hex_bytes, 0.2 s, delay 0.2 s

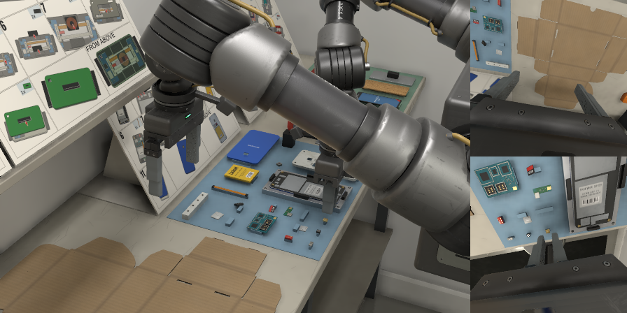R 213 776 1214, 0 100 0, 39 0 92, 15. L -77 608 1038, 0 100 0, -43 0 -90, 110. Base. Camera 823, 2 49 87, 100 -4 0

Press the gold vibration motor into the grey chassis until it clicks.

7FF800819800800800DD1800800800800800800000800800800
